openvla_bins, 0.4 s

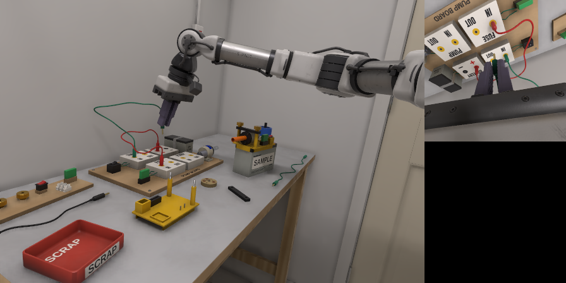R -134 -57 786, -38 87 33, -61 3 -79, 10. Base. Camera 1079, 10 -97 -23

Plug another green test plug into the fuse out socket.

145 168 142 165 102 142 1 128 128 128
